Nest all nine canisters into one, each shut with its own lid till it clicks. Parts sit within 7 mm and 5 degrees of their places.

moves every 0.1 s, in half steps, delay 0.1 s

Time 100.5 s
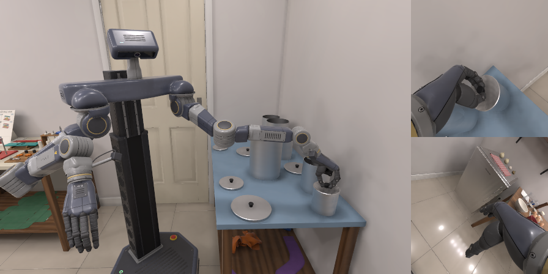C519 R418608372500600500540500408096t515488623i521606624m504606625r487607622l472604602e338591413 L619624447504600500402504519012t515466623i524439625m506438624r490457556l478458551e515571465

hold
hold
L498502503
L499506502
L499510502
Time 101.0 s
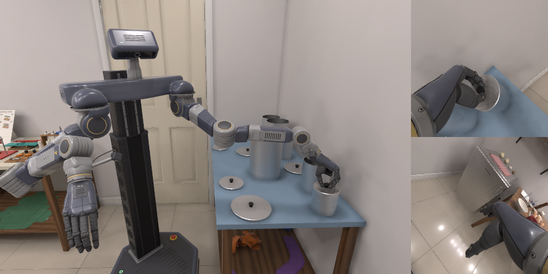C519 R418608372500600500540500408096t515488623i521606624m504606625r487607622l472604602e338591413 L619624447504600500402504519011t515466623i524439624m506438624r490457556l478458551e515571464

L498516503
L499520502
L499524502
L501528503
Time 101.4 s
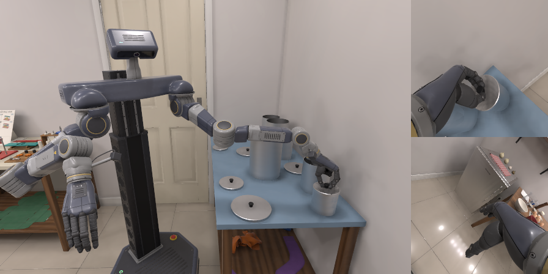C519 R418608372500600500540500408096t515488623i521606624m504606625r487607622l472604602e338590413 L619624447504600499402504519011t515465623i524439625m506438625r490457556l478458551e515571465

L501532503i498509497m500509497
L501536503t502486496i498508498m500508497
L501542503
L501546503
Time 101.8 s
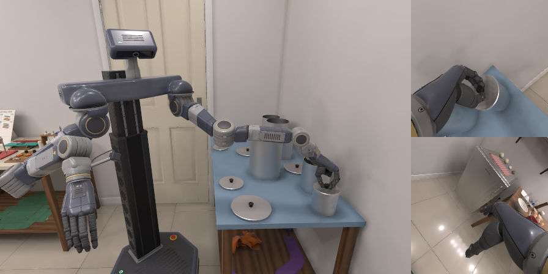C519 R417608372500600500540500408096t515488623i521606624m504606625r487607622l472604602e338590412 L619624447504600499402504519011t514464623i524438625m506438625r490457556l478458551e516572466

L503506502
hold
hold
L496506502
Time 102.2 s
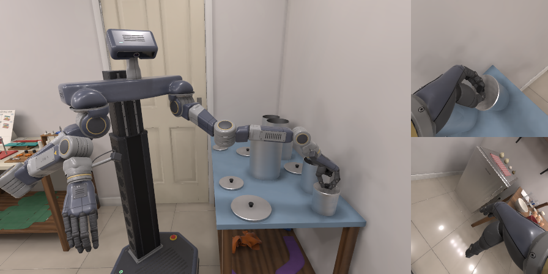C519 R418609372500600500540500408096t515488623i521606624m504606625r487607622l472604602e338591412 L620624447503600499402503519011t515464623i524438625m506438625r490457556l478458551e516571466

hold
hold
L498500503500500500500
L495494504
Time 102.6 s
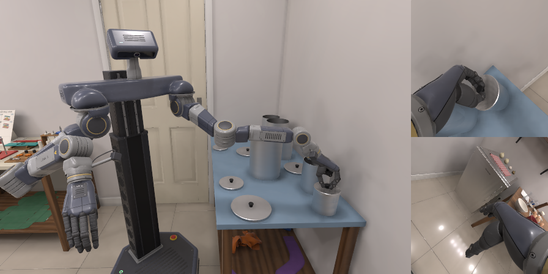C519 R418608372500600500540500408096t515488623i521606624m504606625r487607622l472604602e338591413 L620624447504600499402504519011t515464623i524438625m506437625r490457556l478458551e516572465

L498482503
L499464502
L499446504
L498436506
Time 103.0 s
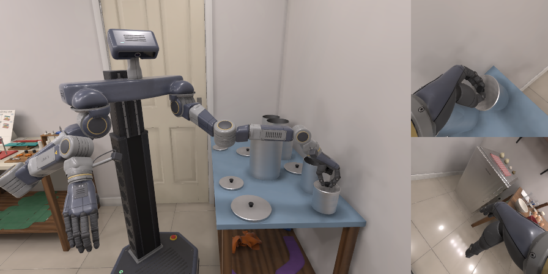C519 R418608372500600500540500408096t515488623i521606624m504606625r487607622l472604602e338591413 L620621447503600500402503519010t515464623i524438625m506438625r490457556l478458551e515570464

L498424511500498500500e503462492
L499414516500496500500t502485494e504456493
R499500502 L499406523500496500500e505454496
L498398529500496500500e506452499
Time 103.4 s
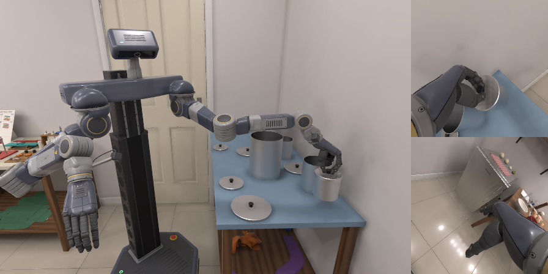C519 R418608372500600500540500408096t515488623i521606624m504606625r487607622l472604602e338590413 L619605449503600499402503518010t515464623i524438625m506438625r490457556l478458551e515563463

L498396532500496500500e509450504
L500400540500494500500e512452508
L500422562500490500500e512462510
L500446584500486500500
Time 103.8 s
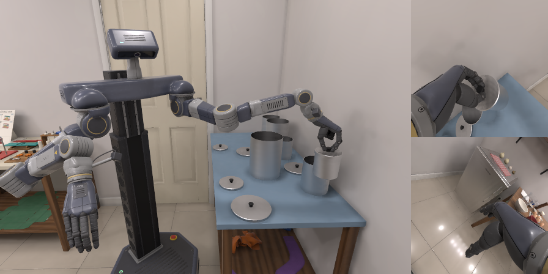C519 R418608372500600500540500408096t515488623i521606624m504606625r487607622l472604602e338591413 L619584456504600500401504514010t515464623i524438625m506438625r490457556l478458551e517552463

L500470598500482500500
L501488605500482500500
L501498608500482500500
L499498607500482500500e517500518
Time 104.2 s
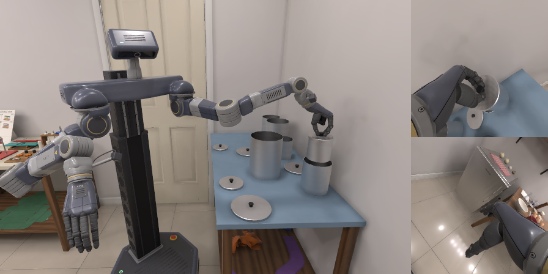C519 R418608372500600500540500408096t515488623i521606624m504606625r487607622l472604602e338591413 L620576476504600500400504502010t515464623i524438625m506438625r490457556l478458551e520549465

L499498607500482500500t500485494e521496523
Re501500498 L499498607500482500500e525496528
L499498607500482500500e529500533
L499496607501482498500e527498532
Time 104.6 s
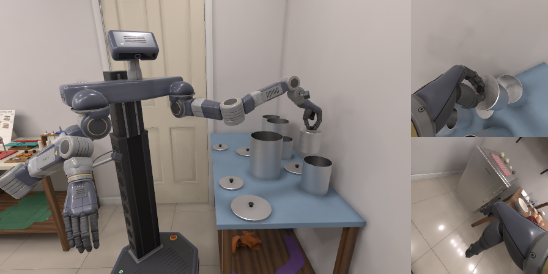C519 R418608372500600500540500408096t515488623i521606624m504606625r487607622l472604602e338591412 L620577500503600500401503488010t514464623i524438625m506438625r490457556l478458551e525549470

L498500609500482500500e526498536
L499500607500482500500
L499506607502482501500
L499504604501482498500
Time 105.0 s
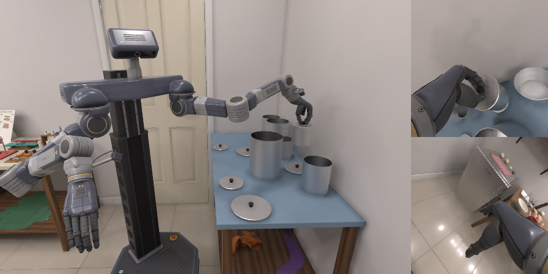C519 R418608372500600500540500408096t515488623i521606624m504606625r487607622l472604602e338591413 L620577523503600501403503475010t514464623i524438625m506438625r490457556l478458551e531548479

L499504604501482498500
L498504606500482500500e528498559
L499504607500482500500e526492562
L499504607501482498500
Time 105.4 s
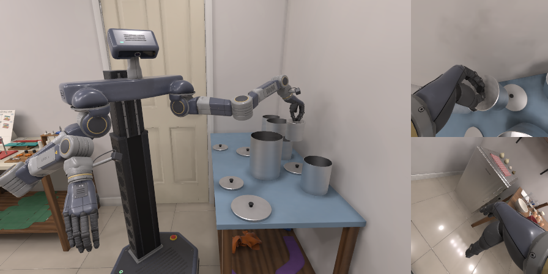C519 R418608372500600500540500408096t515488623i521606624m504606625r487607622l472604602e338591413 L621579546503600501408503462010t514464623i524438625m506438625r490457556l478458551e537549491

L499506604501482498500
L499508604500482500500
L498504599500482500500
L499506590501484498500
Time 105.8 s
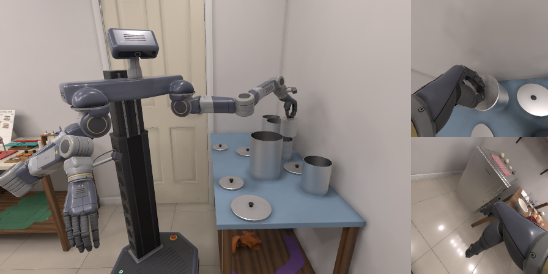C519 R418608372500600500540500408096t515488623i521606624m504606625r487607622l472604602e338590413 L621581570503600502414503449010t514464623i524438625m506438625r490457556l478458551e542549506

L498508573501488498500
L498512554501490498500
L498514529
L496516509500498500500
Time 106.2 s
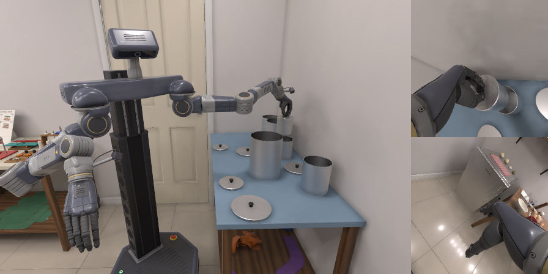C519 R418608372500600500540500408096t515488623i521606624m504606625r487607622l472604602e338590413 L621583586503600502420504441010t514464623i524438625m506438625r490457556l478458551e543550519

L497512501
L498506499e502500497
Le501498496
L496496499
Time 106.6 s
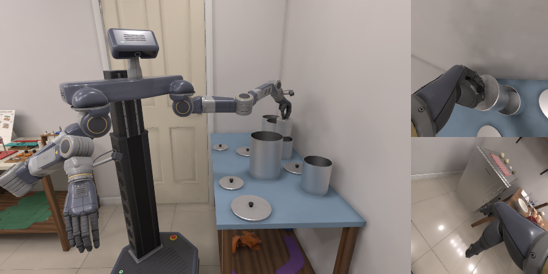C519 R418608372500600500540500408096t515488623i521606624m504606625r487607622l472604602e338590413 L621587588502600502420503440010t514464623i524438625m506438625r490457556l478458551e543552520

hold
hold
hold
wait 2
L495496497
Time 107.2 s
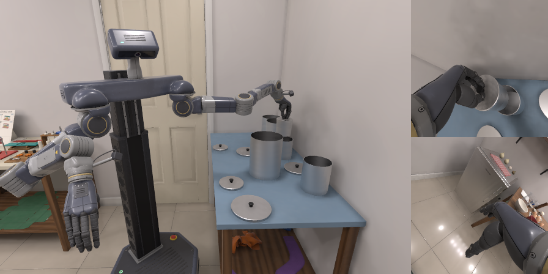C519 R418608372500600500540500408096t515488623i521606624m504606625r487607622l472604602e338590413 L621587588502600502420503440010t514464623i524438625m506438625r490457556l478458551e543551520

hold
Lt502484495m500507498
hold
hold
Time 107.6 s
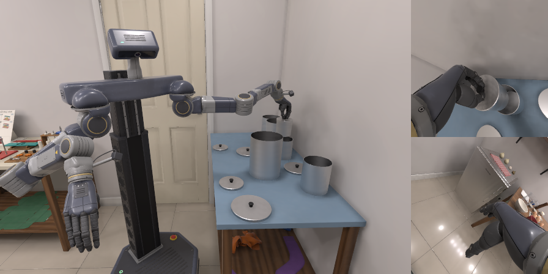C519 R418608372500600500540500408096t515488623i521606624m504606625r487607622l472604602e338591413 L621587587502600502420503440010t514464623i524438625m506438625r490457556l478458551e543552519

hold
hold
hold
L495498492
L495502485497500501500
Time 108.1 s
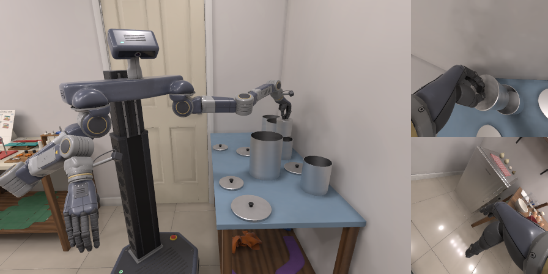C519 R418608372500600500540500408096t515488623i521606624m504606625r487607622l472604602e338591413 L621587587502600502420503440010t514464623i524438625m506438626r490457556l478458551e543552519

L498506482
L498508482
L497512486499500502500
L497518491
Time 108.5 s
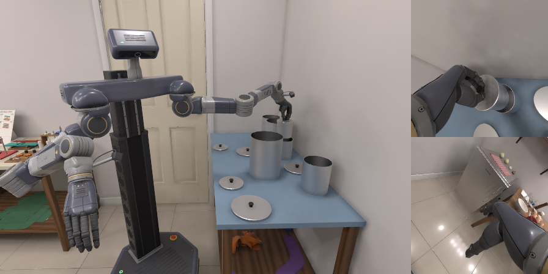C519 R418608372500600500540500408096t515488623i521606624m504606625r487607622l472604602e338591413 L621589584502600501420502440010t514464623i524438625m506438626r490457556l478458551e543553516

L496530495
L497544498e498522492
L497560501e497526493
L497570501e498530496
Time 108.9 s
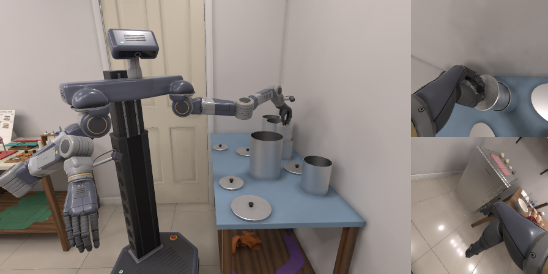C519 R418608372500600500540500408096t515488623i521606624m504606625r487607622l472604602e338590413 L621596582501600501420501440010t514464623i524438625m506438626r490457556l478458551e543556515

L497574501
L497570501
L497562501
L497552501
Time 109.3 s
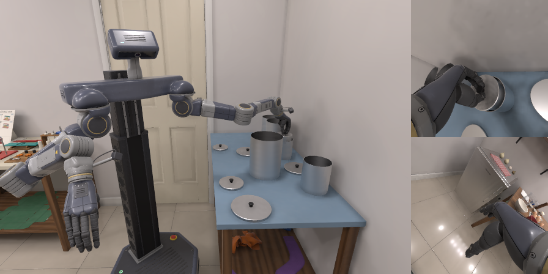C519 R418608372500600500540500408096t515488623i521606624m504606625r487607622l472604602e338591413 L621613582501600501420501440010t514464623i524438625m506438626r490457556l478458551e542564515

L496540499
L497528501
L498516499
L497508501
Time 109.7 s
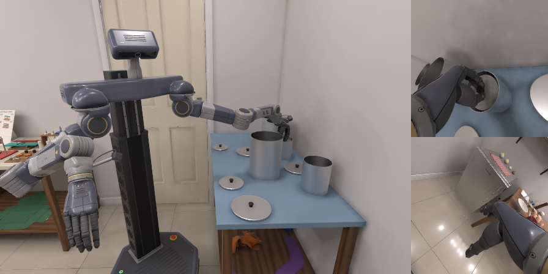C519 R418608372500600500540500408096t515488623i521606624m504606625r487607622l472604602e338591413 L621623582501600500420501440010t514464623i524438625m506438626r490457556l478458551e541569516

Lt503484493
L498504499498500499500
hold
hold
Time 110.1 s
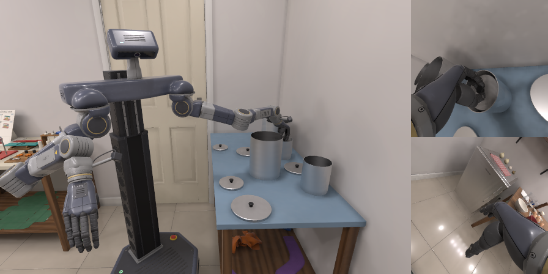C519 R418608372500600500540500408096t515488623i521606624m504606625r487607622l472604602e338591413 L621624582502600501420502440010t514464623i524438625m506438625r490457556l478458551e541570516

L498506499499500504500t502487496i499505499m500505499
Lt501496499i500502500m500502500
L496506499498500503500t500501500i500499500m500499500
Lt500502500i500497500m500497500
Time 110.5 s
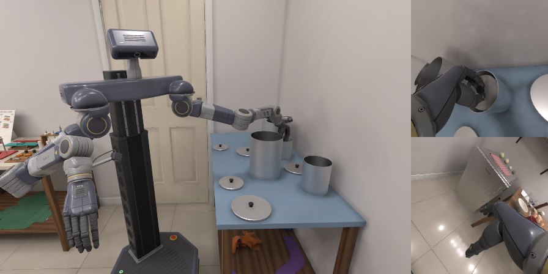C519 R418608372500600500540500408096t515488623i521606624m504606625r487607622l472604602e338591413 L621623582501600501420501440011t514465623i524439625m506439625r490457556l478458551e541570516

L497506501t500503500i500496500m500496500
L497502501t500504500i500495500m500495500
L497496501t500515501i500486501m500488501r500502503l500502504
L497492501t501517501i500485500m501487500r500501503l500501503
